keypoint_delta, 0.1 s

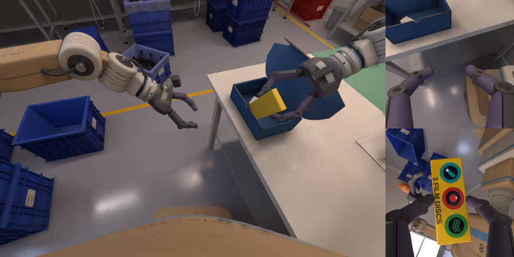R 196 312 283, -76 64 -13, 41 32 -86, 47, tips 0 -32 146, 0 32 146. L 2 397 311, 74 67 0, 0 0 -100, 49, tips 0 33 146, 0 -33 147. Base. Head 0 56. Camera 1337, 0 83 55, 100 0 0

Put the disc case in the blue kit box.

R468498534544545511539537540t500514497i500479495 L500500500500500496500500505t500500500i500500500 B500500500 E501500
